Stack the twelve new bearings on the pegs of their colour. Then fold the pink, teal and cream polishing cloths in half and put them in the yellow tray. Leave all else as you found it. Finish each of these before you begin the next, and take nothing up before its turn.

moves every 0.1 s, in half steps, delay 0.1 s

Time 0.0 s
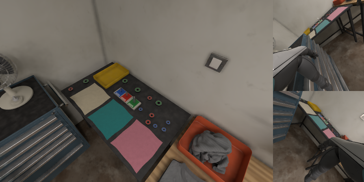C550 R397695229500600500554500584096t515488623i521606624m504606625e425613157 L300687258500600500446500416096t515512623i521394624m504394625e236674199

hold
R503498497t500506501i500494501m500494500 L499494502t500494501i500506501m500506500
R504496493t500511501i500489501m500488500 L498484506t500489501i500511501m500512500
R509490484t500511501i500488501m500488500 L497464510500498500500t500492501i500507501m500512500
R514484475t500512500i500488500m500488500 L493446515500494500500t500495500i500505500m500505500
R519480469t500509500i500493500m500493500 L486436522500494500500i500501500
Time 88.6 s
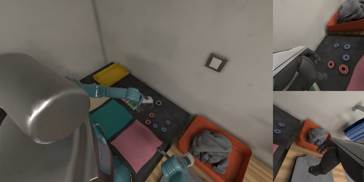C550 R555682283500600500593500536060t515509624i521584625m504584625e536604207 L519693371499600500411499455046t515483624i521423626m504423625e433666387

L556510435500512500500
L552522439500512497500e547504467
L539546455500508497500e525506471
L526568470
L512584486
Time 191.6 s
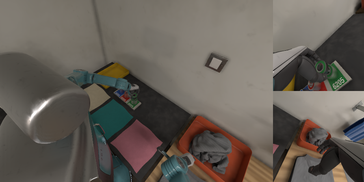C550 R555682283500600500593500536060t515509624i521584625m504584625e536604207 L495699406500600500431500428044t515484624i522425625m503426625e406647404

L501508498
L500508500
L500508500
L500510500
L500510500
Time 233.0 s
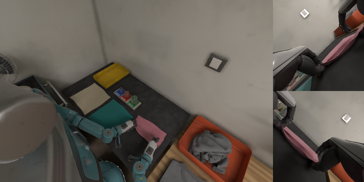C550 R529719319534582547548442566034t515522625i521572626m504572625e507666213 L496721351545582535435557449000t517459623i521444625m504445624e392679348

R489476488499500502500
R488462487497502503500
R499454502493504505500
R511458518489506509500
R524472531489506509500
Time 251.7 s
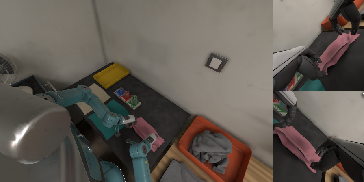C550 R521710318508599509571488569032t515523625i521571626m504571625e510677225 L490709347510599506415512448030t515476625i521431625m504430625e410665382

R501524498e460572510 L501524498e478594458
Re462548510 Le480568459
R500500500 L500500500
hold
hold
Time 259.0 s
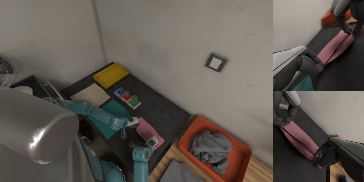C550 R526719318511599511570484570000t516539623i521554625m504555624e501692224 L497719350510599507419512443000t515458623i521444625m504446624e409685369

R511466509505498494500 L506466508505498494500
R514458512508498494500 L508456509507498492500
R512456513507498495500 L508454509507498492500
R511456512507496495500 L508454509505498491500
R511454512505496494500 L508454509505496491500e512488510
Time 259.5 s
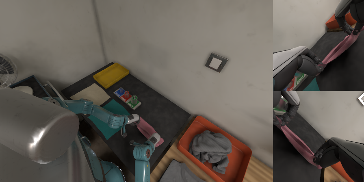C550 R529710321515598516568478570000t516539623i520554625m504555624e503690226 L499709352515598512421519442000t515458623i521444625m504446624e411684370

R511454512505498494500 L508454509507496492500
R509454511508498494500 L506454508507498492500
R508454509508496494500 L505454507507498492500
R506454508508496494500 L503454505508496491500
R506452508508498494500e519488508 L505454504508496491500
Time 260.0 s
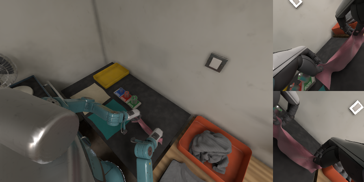C550 R532696324521595523564469571000t516539623i520554625m504555624e508687229 L501696354523596518425529441000t515458623i521444625m504446624e415681372

R506452508508498494500 L506454505507496492500
R506454508505496494500 L505454507507496492500
R506454508507496495500 L503452505507498492500e519484508
R506452508508498494500 L502452504507498492500
R505452507508496494500 L505454504507496492500
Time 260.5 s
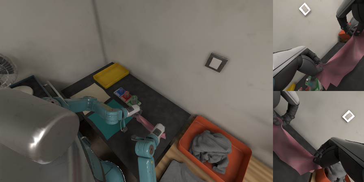C550 R533685326525592529560462570000t516540623i520554625m504555624e511685231 L502684356529593524429538441000t515458623i521444625m504446624e419679373

R505452507508496494500 L505454504507496492500
R508454507508498494500 L503454505508498494500
R506460505505498494500 L503460505507498495500
R503472505503498497500 L502472504504498495500
R502486504 L502486501
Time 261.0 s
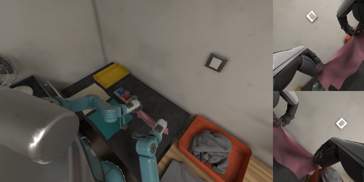C550 R535672328529589536556454569000t516540623i520554625m504555624e514682234 L503672357534589530433546442000t515458622i521444625m504445624e425676374

R502494501501500498500
hold
L500500500
hold
hold
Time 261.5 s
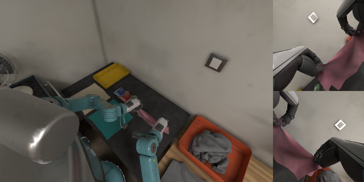C550 R536670329530588536555453569000t516540623i520554625m504555624e515681235 L503670357535588531433547442000t515458622i521444625m504445624e426676374

hold
hold
hold
hold
hold
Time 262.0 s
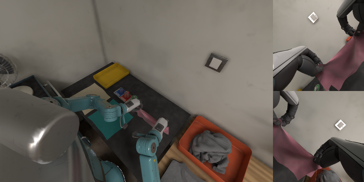C550 R536670329530588536555453569000t516540623i520554625m504555624e515681235 L503670357535588531433547442000t515458622i521444625m504445624e426676374

hold
hold
hold
hold
hold
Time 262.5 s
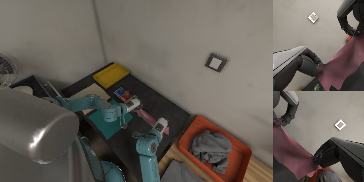C550 R536670329530588536555453569000t516540623i520554625m504555624e515681235 L503670357535588531433547442000t515458622i521444625m504445624e426676374

hold
R503500497 L503500497 B500501501
R507500492 L508500494 B499502502
R509500487 L512500489 B499504503
R513500482500502500500 L516500485500502500500 B499506505
R518500479500504500500 L520500480500504500500e519494493 B498508507
R522500474500504500500 L524500478500504500500 B498510508
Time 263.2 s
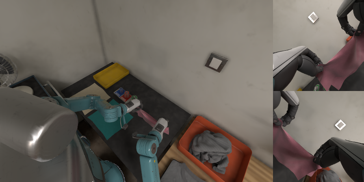C550 R536670328530588537555453569000t516540623i520554625m504555624e515681234 L504670357535588531434547442000t515458622i521444625m504445624e426676373

R525500468500504500500 L528500471500504500500 B498511509
R527500465500504500500 L533500471498504499500 B497512510
R531500461500504500500 L536500468498506499500 B497513511
R531500458500506500500e512490455 L536498465501506498500 B497514512
R534500458500506500500e511488454 L538500462501506498500 B497514512
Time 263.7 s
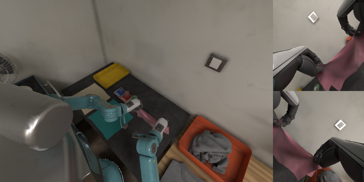C550 R536670329530588537555453569000t516540623i520554625m504555624e512680233 L504670357535588531434547442000t515458622i521444625m504445624e425675373

R537500458500506500500 L541500461500506500500 B497515512
R536500455500506500500 L541500461500506500500 B497515513
R535500453500506500500 L540500463500506500500e535488475 B496515513
R535500456 L541500461e534488476 B496515513
R535500456500504500500 L540498460500504500500 B497515512
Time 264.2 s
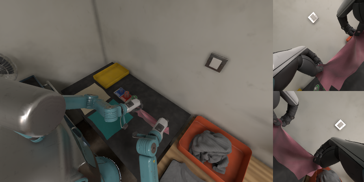C550 R536670328530588537555453569000t516540623i520554625m504555624e509676231 L504670357535588531433547442000t515458622i521444625m504445624e422672372

R534500458499506502500 L537500463498506499500 B497514512
R531500461500506500500 L536500468498506499500 B497514511
R528500464500504500500 L532500469500506500500 B497513510
R525500468500504500500 L529498472 B497511509
R523500473500504500500 L527500475500504500500 B498509509
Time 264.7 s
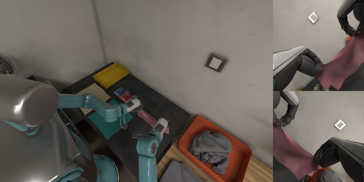C550 R536670328530588537555453569000t516540623i520554625m504555624e505673229 L504670357535588531433547442000t515458622i521444625m504445624e419670371

R521500476500504500500 L521500479 B498508507
R516500482 L517500483500502500500 B499507505
R510500485 L513500488 B499505504
R508502491 L509500492501502498500 B499503503
hold
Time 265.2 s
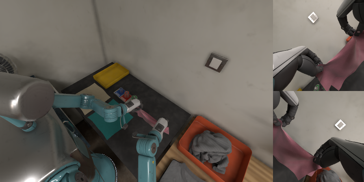C550 R536670329529588537555453569000t516540623i520554625m504555624e503671228 L504670357535588531434547442000t515458622i521444625m504445624e418669370

R501498498
hold
hold
hold
hold
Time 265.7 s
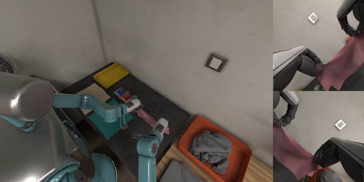C550 R536670328529588537555453569000t516540623i520554625m504555624e503670228 L504670357536588531434548442000t515458622i521444625m504445624e418669370

Le500494506
L501500498e506472526
Le512448544
Le514434549
Le512430544
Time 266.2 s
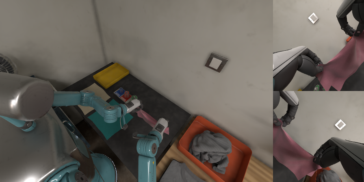C550 R536670328529588537555453569000t516540623i520554625m504555624e503670228 L504670357536588532434548442000t515458622i521444625m504445624e419664375

Le513426537
Le512424532
Le512420523
Le511418518
Le512414510
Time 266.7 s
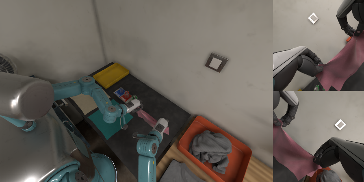C550 R536670328529588537555453569000t516540623i520554625m504555624e503670228 L504670357536588532434548442000t515458622i521444625m504445624e423644384

Le510430503
L500498500
hold
hold
hold
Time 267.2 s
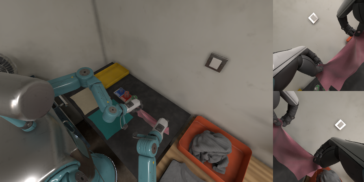C550 R536670328529588537555453569000t516540623i520554625m504555624e503671228 L504670357536588532434548442000t515458622i521444625m504445624e425631385

hold
hold
hold
B501500503
B502500510
B504499520
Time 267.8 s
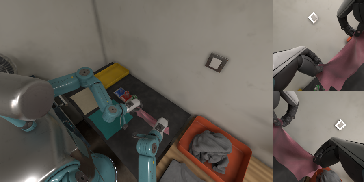C550 R536670329529588537555453569000t516540623i520554625m504555624e504671228 L503670358536588532434548442000t515458622i521444625m504445624e425631385

B506499530
B508499540
B509499548
B511498556
B512498563
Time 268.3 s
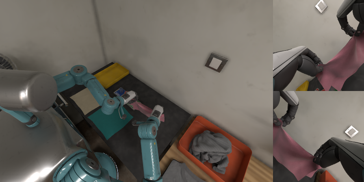C550 R531670352524588541544453577000t516540623i520554625m504555624e513671245 L495670375531588536443548433000t515458622i521444625m504445624e414631390

B513498568
L499500502 B514499572
B515499576
B515498578
B515498578
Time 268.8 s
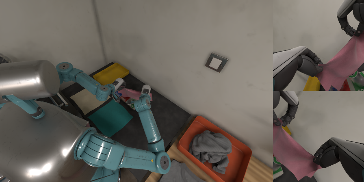C550 R510670396510588546519453586000t516540623i520554625m504555624e526671292 L469670408518588544466548419000t515458622i521444625m504445624e386631397

B515498577
B515499575
B514499572
B513498567
B512498561
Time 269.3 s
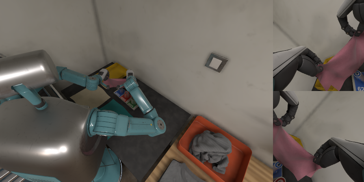C550 R480670430497588547494453588000t516540623i520554625m504555624e525671334 L437670429505588547491547412000t515458622i521444625m504445624e360631396

B511499554
B509499547
B507499538
B505499529
B504499519
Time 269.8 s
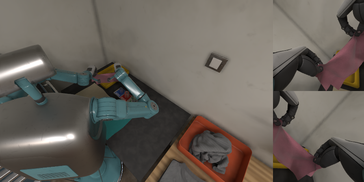C550 R458670445489588546479453586000t516540623i520554625m504555624e518671358 L416670437497588547505548412000t515458622i521444625m504445624e346631391

B502500509
hold
hold
hold
hold
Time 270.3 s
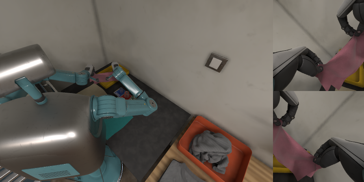C550 R456670446488588546478453585000t516540623i520554625m504555624e517671360 L414670437496588547507548412000t515458622i521444625m504445624e344631391

hold
hold
hold
hold
hold
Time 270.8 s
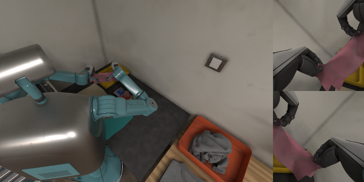C550 R456670446488588546477453585000t516540623i520554625m504555624e517671360 L414670438496588547507548412000t515458622i521444625m504445624e344631391

hold
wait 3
R499500504 L499500504
R498500511500498500500 L498500509501498498500
R496500523501496498500 L497500519500496497500
R494500534501496496500 L495500527501496496500
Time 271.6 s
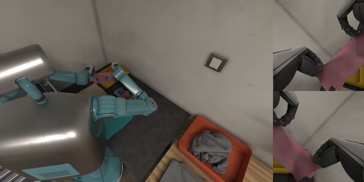C550 R456670447488588545477453585000t516540623i520554625m504555624e517670361 L414670438496588548508548412000t515458622i521444625m504445624e344631391

R491502547501494496500 L494502537502494494500
R487502558503494497500 L491502545502492494500
R486502565503494497500 L490502552502492491500
R485502569504492495500 L490502555502492491500e507524498
R485504569504492495500 L490504555502492491500
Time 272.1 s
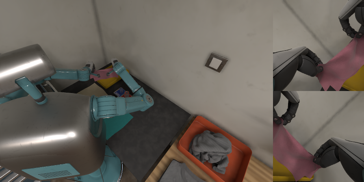C550 R453671461489588546471453583000t516540623i520554625m504555624e511670370 L412670449498588548515548414000t515458622i521444625m504445624e345633391

R485504569504492495500 L491506553504492493500
R485504569504494495500 L490506552504492493500
R484506568504494495500 L490506552504494493500
R482506567504494495500 L491508550504496493500
R484508568504494495500 L491510547504496493500
